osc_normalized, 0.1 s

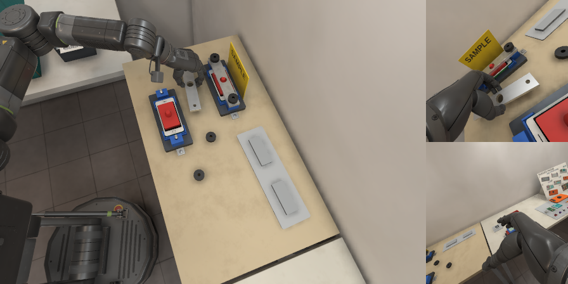R 386 -200 1164, 39 70 -60, 89 -44 7, 96, tips 15 -12 123, 21 106 124, 4 106 125, -13 107 122, -28 104 102. L 496 498 889, 3 1 -100, -98 -19 -3, 31, tips 14 -22 124, 24 -67 126, 7 -68 125, -10 -42 57, -22 -42 51. Camera 525 40 1525, 5 37 -93, 100 -6 3

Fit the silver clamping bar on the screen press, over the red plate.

[-0.003, -0.002, 0.000, 0.000, 0.000, 0.000, -1.00, 0.000, 0.000, 0.000, 0.000, 0.000, 0.000, 0.000, 0.000, 0.000, 0.000, 0.000, 0.000, 0.000, 0.000, 0.000, -0.060, -0.099, 0.042, -0.005, 0.009, 0.013, 0.66, 0.001, 0.004, 0.006, 0.000, 0.000, 0.000, 0.000, 0.000, 0.000, 0.001, -0.009, -0.007, 0.000, 0.000, 0.000]
